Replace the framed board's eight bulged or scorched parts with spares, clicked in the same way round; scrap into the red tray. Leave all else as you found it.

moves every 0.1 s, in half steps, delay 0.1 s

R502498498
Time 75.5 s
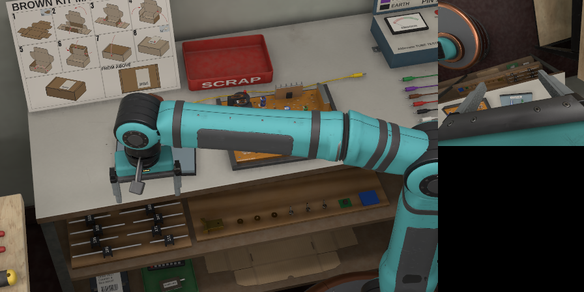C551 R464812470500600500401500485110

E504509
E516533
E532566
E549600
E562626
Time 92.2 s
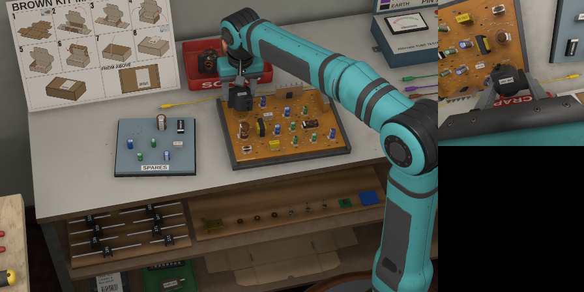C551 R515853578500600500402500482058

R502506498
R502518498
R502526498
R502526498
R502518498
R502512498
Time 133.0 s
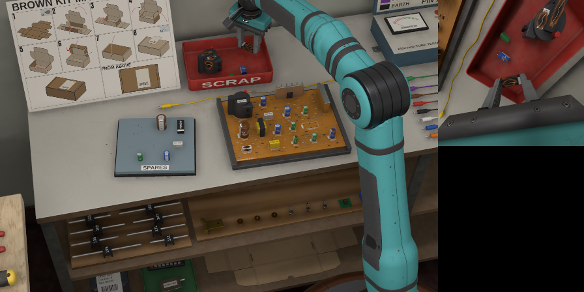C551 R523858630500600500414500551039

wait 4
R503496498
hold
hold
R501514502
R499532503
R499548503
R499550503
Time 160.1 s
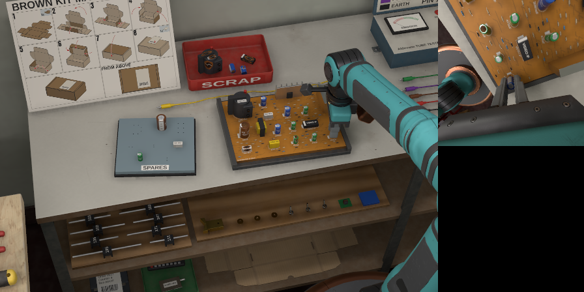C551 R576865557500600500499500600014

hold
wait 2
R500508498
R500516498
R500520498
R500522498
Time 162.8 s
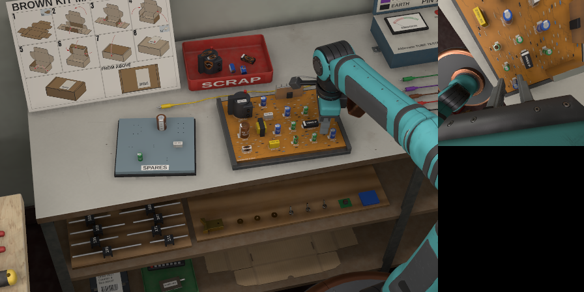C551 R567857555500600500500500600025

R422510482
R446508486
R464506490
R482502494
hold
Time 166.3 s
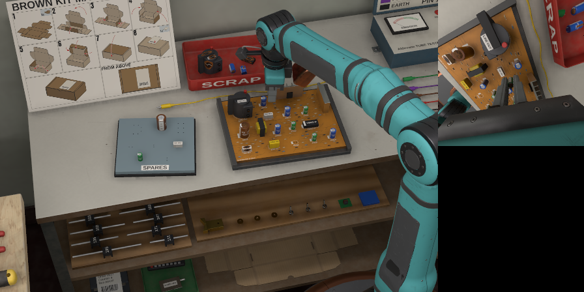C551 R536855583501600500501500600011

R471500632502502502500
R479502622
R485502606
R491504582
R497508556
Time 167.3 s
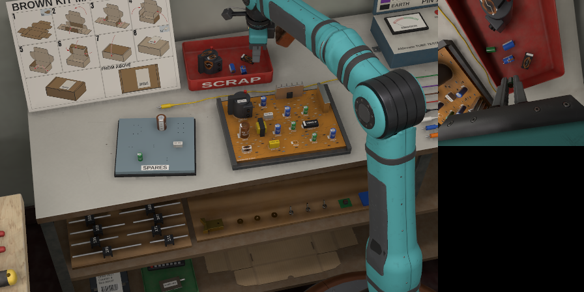C551 R528858620500600501502499600011

hold
hold
hold
R504496498
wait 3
R502514500
R502532500
R502548502
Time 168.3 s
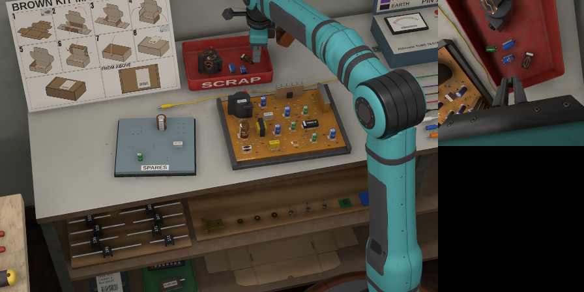C551 R528858620500600501502499600011

R500550502
R502540500
R502528498
R502512498
hold
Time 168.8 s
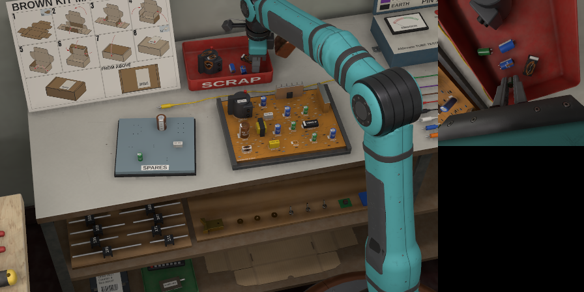C551 R528869620500600500502500600011

hold
hold
R502498500500500500512
hold
hold
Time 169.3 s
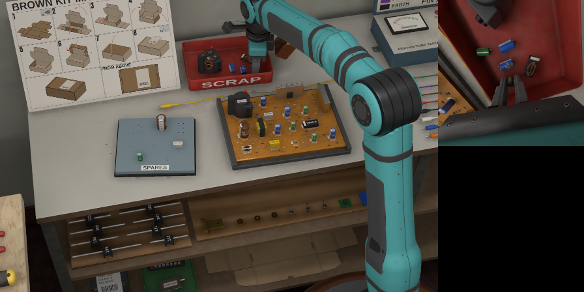C551 R528870620500600500502500600023

R502496498
R502492498
R502476498
R498458494
R480436474
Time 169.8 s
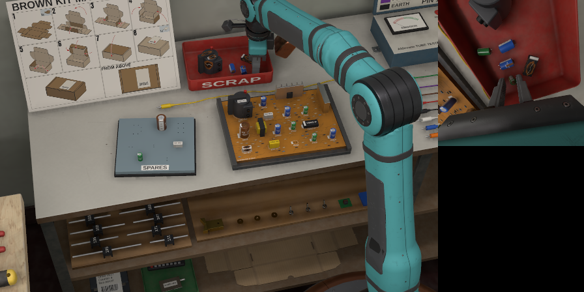C551 R528868620500600500502500600023

R457426449
R430440421
R414464406
R404486396498498500500
R402494392
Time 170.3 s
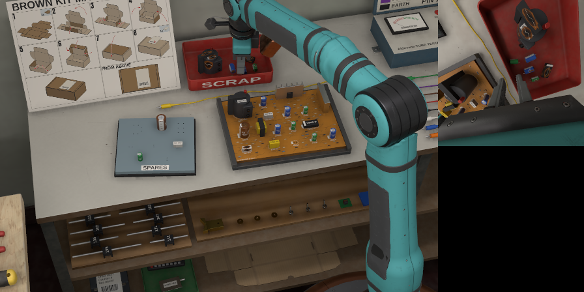C551 R515856606500600501502499600023

R402496392
R403496393500498502500
R403496393
R403498393
R401498393500498500500
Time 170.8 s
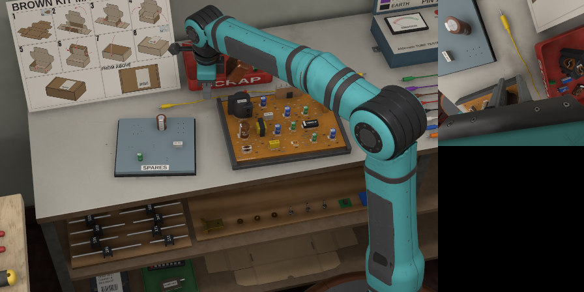C551 R492855581500600501500499600023

R402496390
R402496392498498502500
R402496392498498502500
R402498394
R405500395
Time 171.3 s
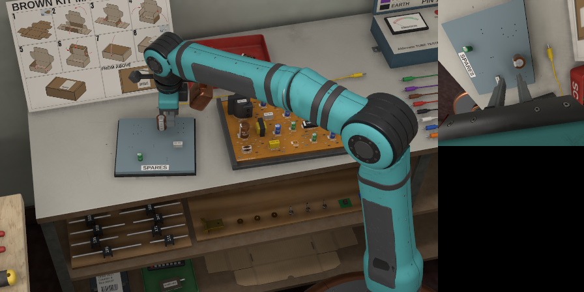C551 R469855557500600501499499600023

R417506407498498502500
R431514423
R455522447500498502500
R474526470500498500500
R490518488
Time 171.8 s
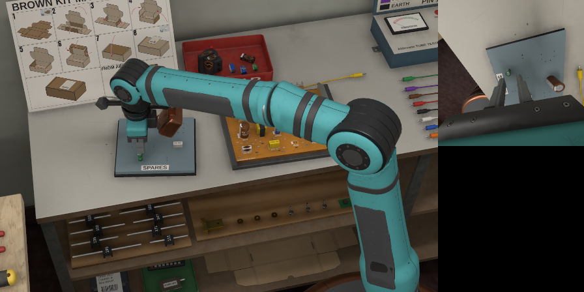C551 R452858539500600501498499600023

R498508496
hold
hold
hold
R502516500
R502534500
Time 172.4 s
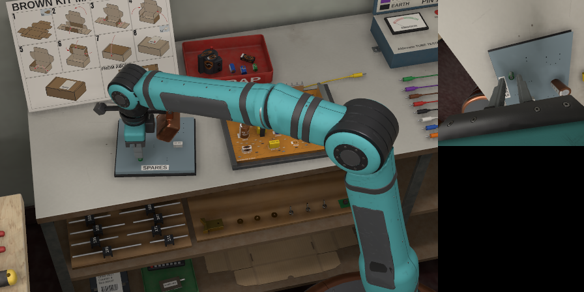C551 R452860538500600500497500600023

R502540500
R502532498
R502516498
hold
hold
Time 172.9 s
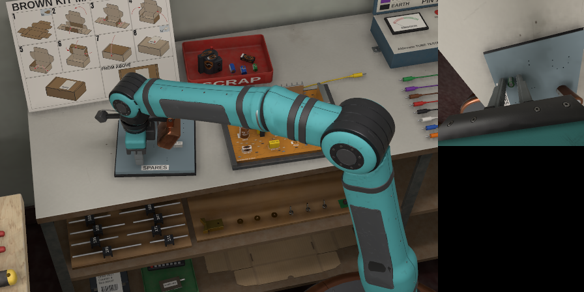C551 R452868538500600500497500600023

hold
R502496498500500500477
hold
hold
hold
R504488500
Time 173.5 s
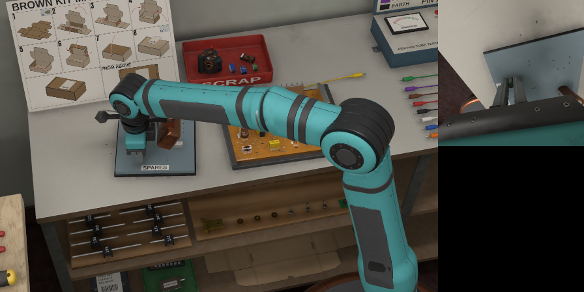C551 R452868538500600500497500600011

R506470500
R532460503
R574464508500498502500
R614474513500496502500
R634482516500494500500
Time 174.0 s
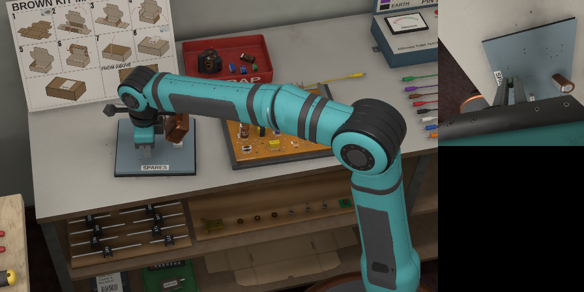C551 R460862539500600500497500600011

R639484517500494498500
R641486519500494498500
R641486518500494500500
R643486517502494500500
R643486517502492498500
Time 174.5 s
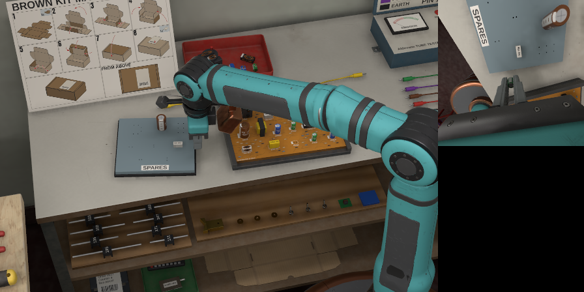C551 R491859544499600500492500600011

R643486518
R641486518500494498500
R641486517500494498500
R641486518500494498500
R641488518500494498500
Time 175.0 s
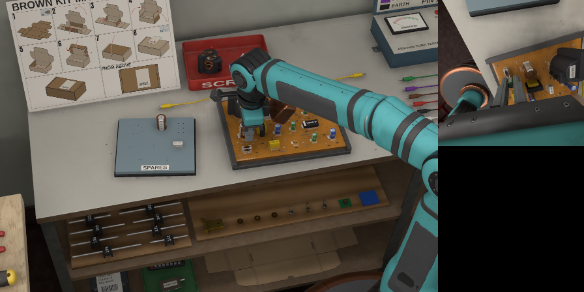C551 R524857548499600500487500599011

R631494516500494498500
R615502513500494498500
R585512511
R554522507
R526520504
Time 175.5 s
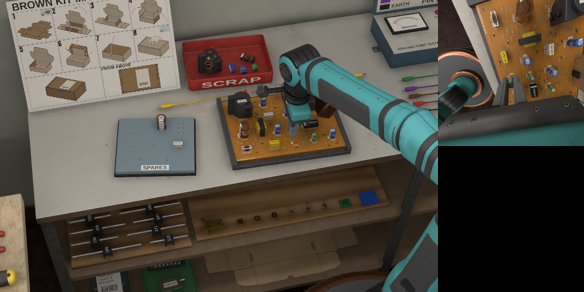C551 R550857551499600500483500599011

R510512500
hold
hold
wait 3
R500510500
R500520500
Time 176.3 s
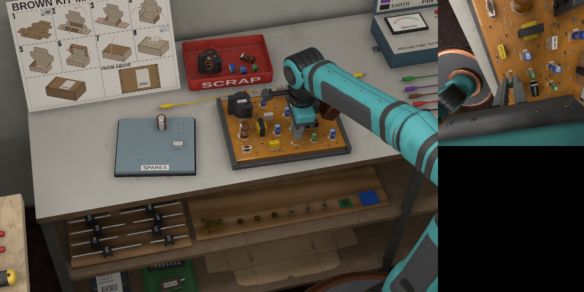C551 R552860552500600500483500599011

R500528498
R500526498
R500522498
R500514500
R502506498
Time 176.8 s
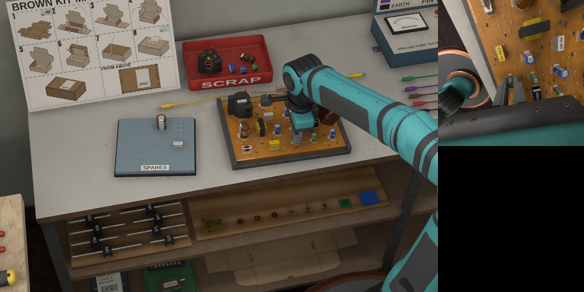C551 R551865552500600500483500599011

hold
hold
hold
R500508498
R500516498
R500518498
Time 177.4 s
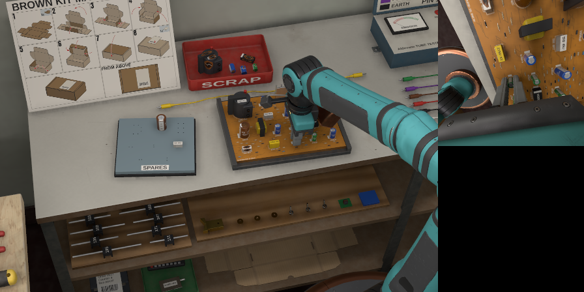C551 R552867552500600500483500599011

R500520498
hold
R500518500500498500500
hold
hold
R500506498
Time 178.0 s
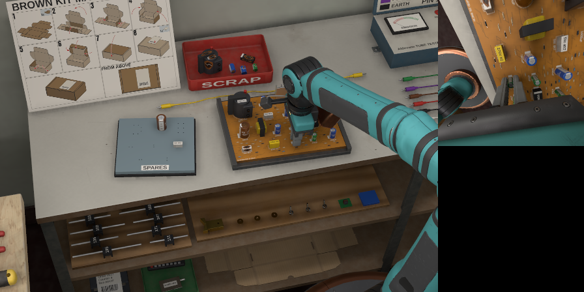C551 R552867552500600500482500598011

R500496498
R500494498
hold
hold
R500494498500500500512
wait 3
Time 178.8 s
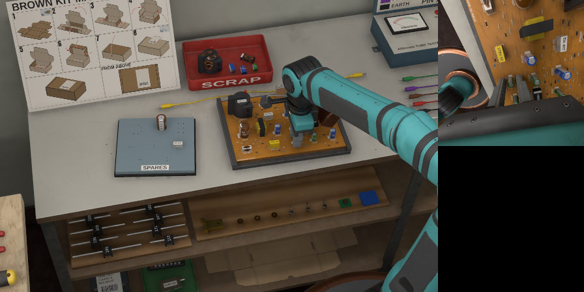C551 R552866552500600500482500598023

R502496498
R500480498
R494462497
R467442492
R433436486
R402450478
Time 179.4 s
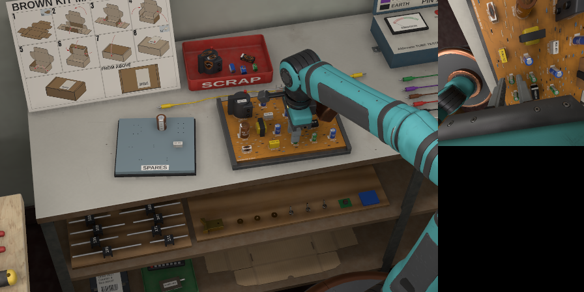C551 R548859551500600500482500598023

R385472475500500500497
R389490476
R402496478
R430498481
R452498487
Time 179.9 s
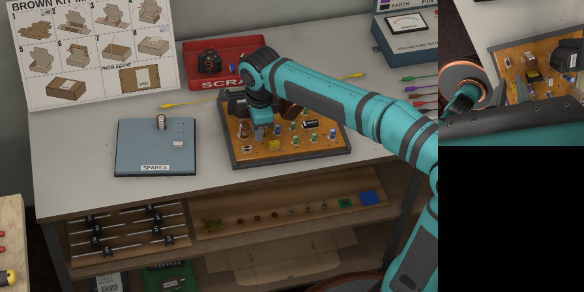C551 R524854546501600500482500598020

R475498493
hold
R500498498
hold
hold
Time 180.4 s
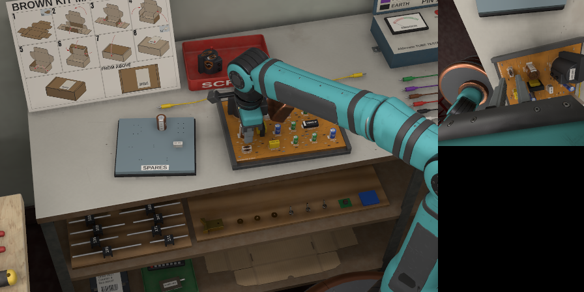C551 R520854545500600500482500598020

R502516498
R502536498
R502552498
R502554498
R502544498
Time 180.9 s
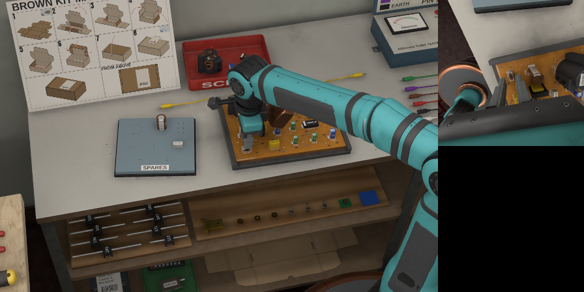C551 R520861545500600500482500598020

R502530498
R500514498
hold
hold
hold
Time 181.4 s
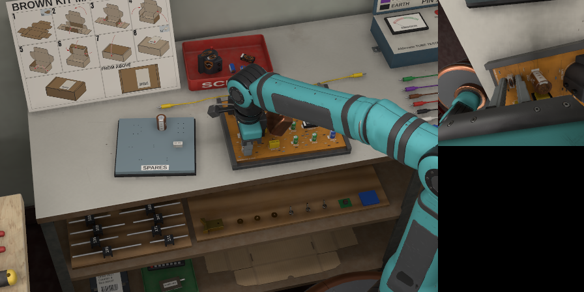C551 R520867545500600500482500598020

R502496498500502502480
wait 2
R502498498
R502496498
R502490498502500500500
R502480498
R504460501
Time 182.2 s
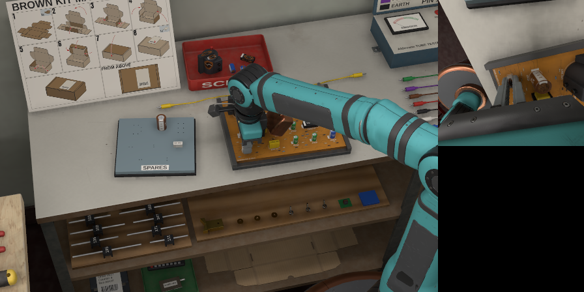C551 R520867545500600500483500599009

R505444507
R519426530500498500500
R536418561500496500500
R546434598500494500500
R542462622500494500500
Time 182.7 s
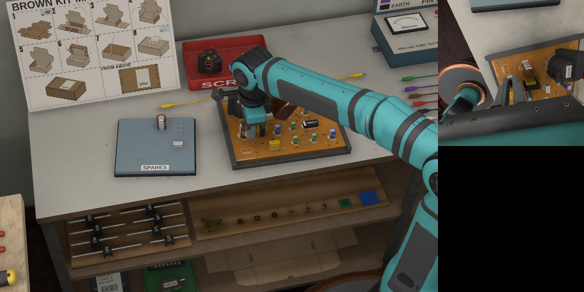C551 R523854550499600500482500598009

R528490638500494498500
R511506643500494498500
R491514645502492498500
R477516645502492500500
R467516642502492500500
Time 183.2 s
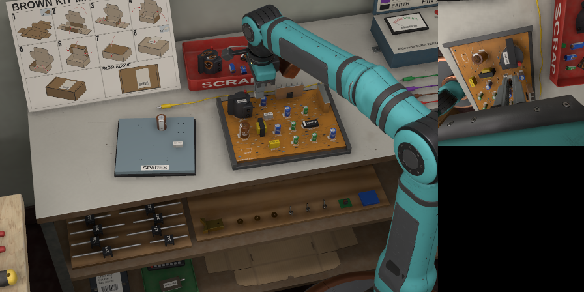C551 R527850581500600499476501597009

R462516641502494501500
R460516640502494501500
R461516637502494501500
R470516623502494501500
R481514605502494501500
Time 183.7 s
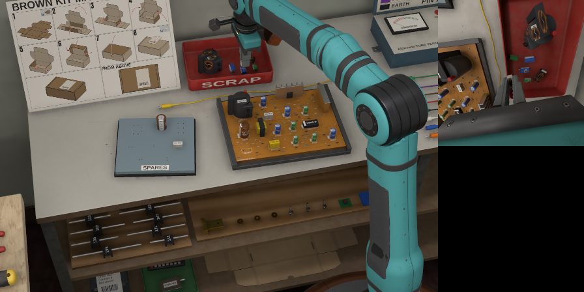C551 R519854613500600500471500596009

R491514575
R495514547
R499510521
hold
hold
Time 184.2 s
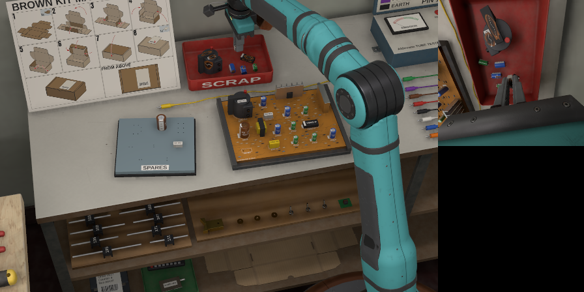C551 R516858630500600500468500595009

hold
R503514499
R503532497
R503548497
R503548497
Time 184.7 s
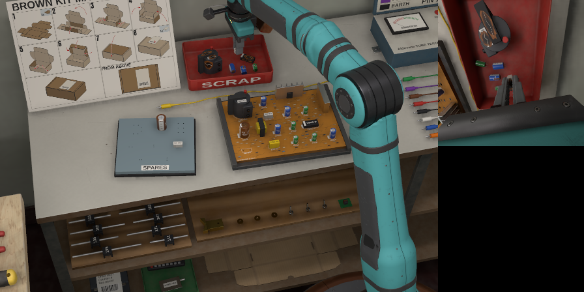C551 R516862630500600500468500595009

R503540499
R503528499
hold
hold
R503514499
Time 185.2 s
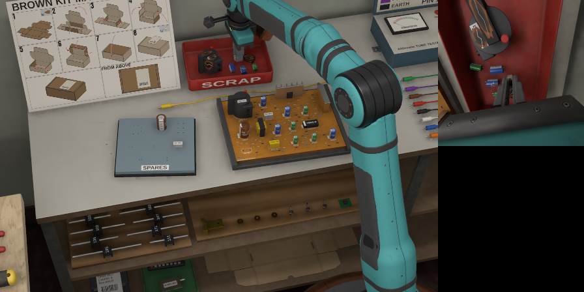C551 R516868630500600501468499595009

hold
hold
R501514498497498501511
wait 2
R503496497
R503482497
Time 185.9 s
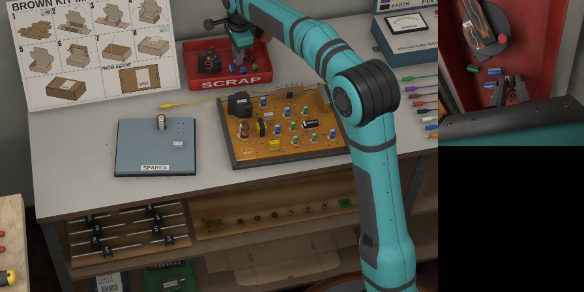C551 R516870630500600500468500595020

R503464499
R497444478500502500500
R486434442500506500500
R472442402500510500500
R461464374500512500500
